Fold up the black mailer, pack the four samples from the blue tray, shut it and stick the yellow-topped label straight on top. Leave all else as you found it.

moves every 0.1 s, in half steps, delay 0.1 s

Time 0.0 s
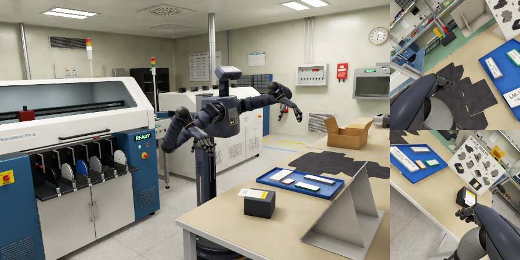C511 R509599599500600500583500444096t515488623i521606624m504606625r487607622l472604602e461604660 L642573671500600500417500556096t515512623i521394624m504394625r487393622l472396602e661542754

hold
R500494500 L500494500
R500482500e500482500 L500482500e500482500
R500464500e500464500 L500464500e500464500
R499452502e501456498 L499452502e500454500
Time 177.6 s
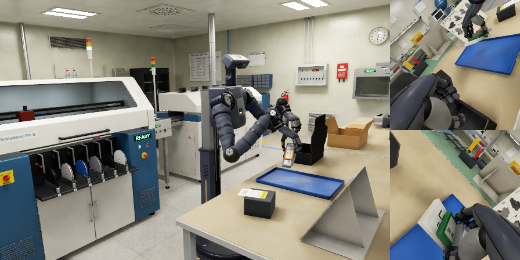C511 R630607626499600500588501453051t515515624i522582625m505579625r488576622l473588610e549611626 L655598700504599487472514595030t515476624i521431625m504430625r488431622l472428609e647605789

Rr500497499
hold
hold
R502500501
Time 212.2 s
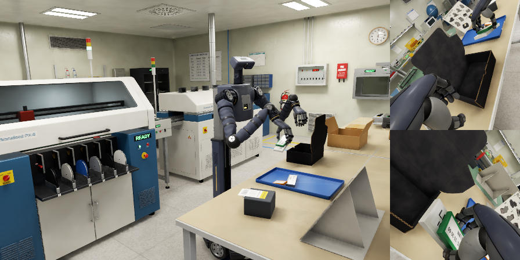C511 R641608686490599486577499437050t515516624i521583625m504579625r487574621l473588610e563609697 L692598764502599487487514598030t515476624i521431625m504430625r488431622l472428609e681599857

R558508527481500509500 L605510510500504500500
R563508531483498508500 L598512498500506500500
R566508534485498509500t501524495m500494499r500499500 L561510495
R564508534485498509500 L518502499
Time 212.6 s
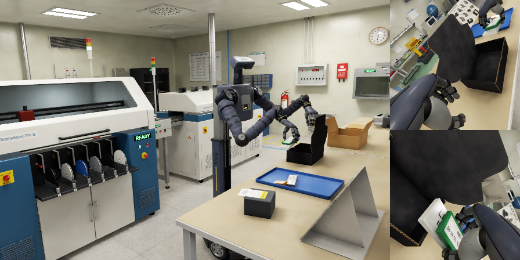C511 R653610692483594472578496438050t517515624i521583625m504579625r487575621l473588610e577607699 L714599767501599486490514599030t515476624i521431625m504430625r488431622l472428609e685595859

R562508533485498509500 L497498501
R560508532486498507500
R558508533490500504500 L498500499
R554508536492500503500
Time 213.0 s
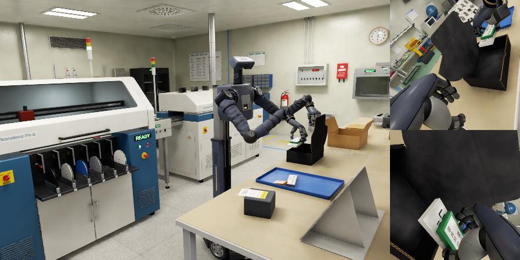C511 R667612699476589461579495439050t516516624i521583625m504579625r487574621l473588610e592604705 L717600767501599486490514599030t515476624i521431625m504430625r488431622l472428609e685595858

R551508539
R548508540e542482529
R544514540498500499500e539474516
R539522536e534472506
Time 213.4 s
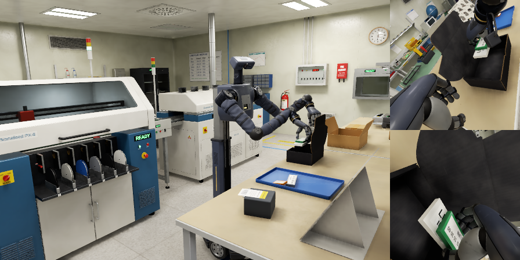C511 R679614707474587458579494439050t516516624i521583625m504579625r487574621l473588610e602600712 L717600767501599486490514599030t515476624i521431625m504430625r488431622l472428609e685595858

R528538525e521478496
R517550516e509482489
R507556505t500524495i500482498m500494498e500486485
R500558500e493498491
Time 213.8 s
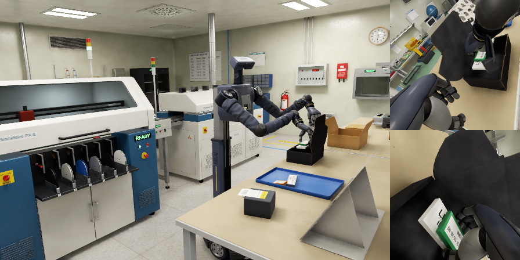C511 R685622713474587457579493439050t516516624i521583625m504579625r487574621l473588610e608595712 L717600767501599486490514599030t515476624i521431625m504430625r488431622l472428609e685595858

R498556499e491512501
R497554501e491518507 L500500500
R500544500
R499534502
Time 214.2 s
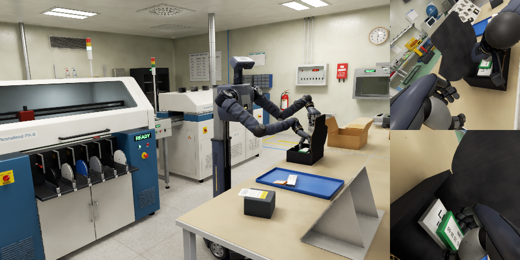C511 R685634713474587458579493439050t515516624i521583625m504579625r487574621l473588610e606596712 L717600767501599486490514599030t515476624i521431625m504430625r488431622l472428609e685595858

R499526502
R500522500e501498498
R500514500
hold
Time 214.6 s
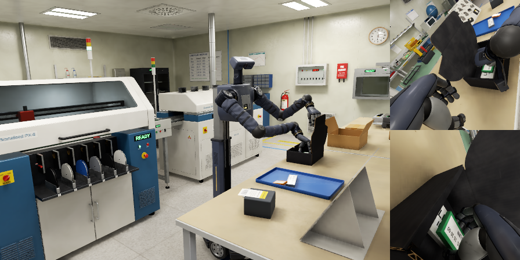C511 R685641713474587458579494439050t515516624i521583625m504579625r487574621l473588610e605598713 L717600767501599486490514599030t515476624i521431625m504430625r488431622l472428609e685595858

hold
hold
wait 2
R498498499
R498496499
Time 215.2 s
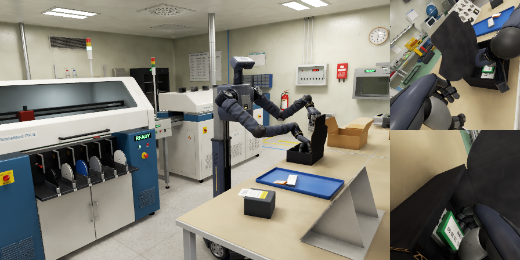C511 R685642713475587458579493439050t515516624i521583625m504579625r487574622l473588610e606598712 L717600767501599486490514599030t515476624i521431625m504430625r488431622l472428609e685595858

hold
hold
hold
Rt501512498i500491499m500497499
Rt499500500i500499500m500499500l500501500
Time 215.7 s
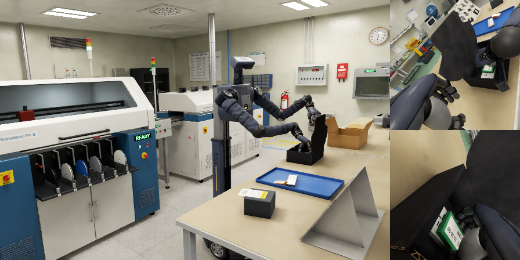C511 R685641713475587458579493439051t515516624i521583625m504579625r487574622l473588610e605598712 L717600767501599486490514599030t515476624i521431625m504430625r488431622l472428609e685595858

Rt500499500i500502500m500502500r500502500
Rt500498500i500503500m500503500r500503500l500503499
Rt500497500i500504500m500505500r500505500l500504499
Rt500491500i500507500m500508500r500512500l500507497
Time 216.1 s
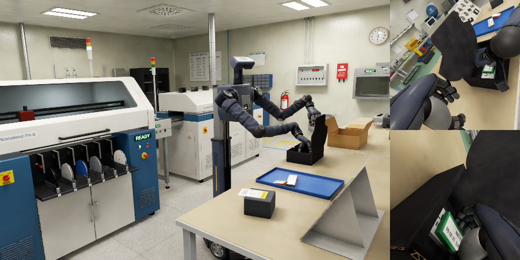C511 R685641713475587458579493439056t515513624i521586625m504582625r487576622l473590609e605598712 L717600767501599486490514599030t515476624i521431625m504430625r488431622l472428609e685595858

Rt500485500i500512500m500513500r500517500l500508496
Rt500488500i500508500r500515500
Ri500502500l499506497
Rl499504499
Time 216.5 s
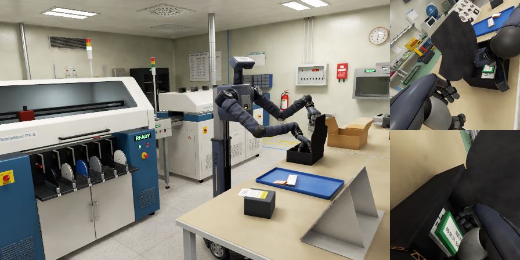C511 R685641713475587458579493439082t515499625i521597626m504595625r487594622l473595607e605598712 L717600767501599486490514599030t515476624i521431625m504430625r488431622l472428609e685595858

Rl499502499
Rl499500500
R497486501505500498500
R496458500511500494500
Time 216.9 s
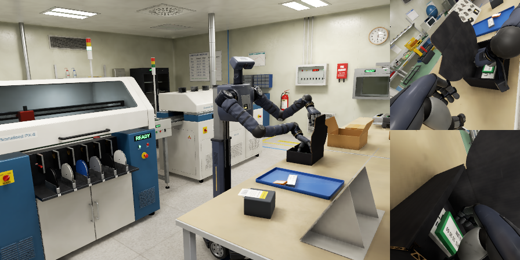C511 R685641713475587458579494439083t515498624i521595626m504595625r487596622l472597606e605598712 L717600767501599486490514599030t515476624i521431625m504430625r488431622l472428609e685595858

R490432493520500489500
R477414482532502481500
R461414464538502477500e441498434
R441424444538502477500e421500430
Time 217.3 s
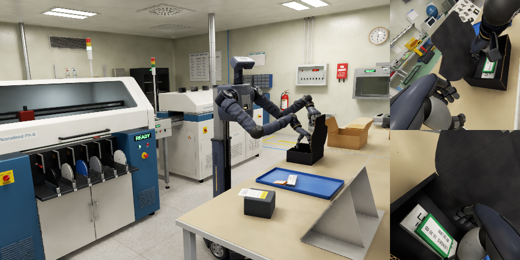C511 R682626712485596476578496438083t515498624i521595626m504595625r487596622l472597606e600597705 L717600767501599486490514599030t515476624i521431625m504430625r488431622l472428609e685595858

R427444426529504482500e404506433
R417472410516506487500e395506440
R413490402508506492500e388500446
R412496400505504493500
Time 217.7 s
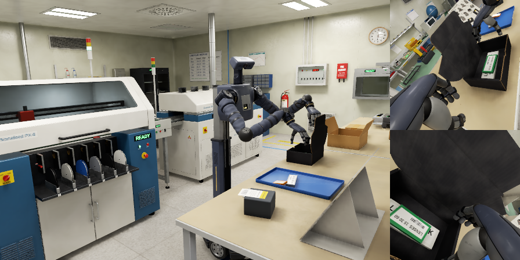C511 R666616695498600494576497435083t515498624i521595626m504595625r487596622l472597606e580598690 L717600767501599486490514599030t515476624i521431625m504430625r488431622l472428609e685595858

R413498398502504494500
R414500396502506494500
R419502394501506494500
R427504391498506495500
